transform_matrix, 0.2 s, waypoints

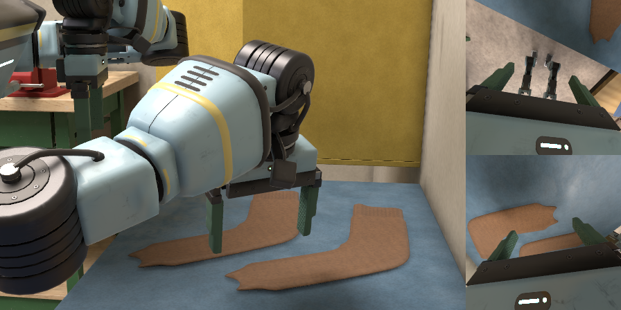R 545 -214 73, -3 24 -97, -95 -32 -4, 110. L 297 41 152, 0 0 -100, 0 -100 0, 110. Base. Camera 479 -968 370, 4 97 -25, 100 -4 0
right matrix: 0.324 -0.945 -0.035 0.545 -0.916 -0.323 0.237 -0.214 -0.236 -0.045 -0.971 0.073; gripper: 0.110
left matrix: 1.000 0.001 0.000 0.297 0.001 -1.000 0.000 0.041 0.000 0.000 -1.000 0.152; gripper: 0.110
base: 0.000 0.000 0.000

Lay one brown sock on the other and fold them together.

right matrix: 0.331 -0.943 -0.039 0.548 -0.926 -0.333 0.177 -0.196 -0.180 -0.022 -0.983 0.077
left matrix: 1.000 0.001 0.000 0.296 0.001 -1.000 -0.001 0.041 0.000 0.001 -1.000 0.152
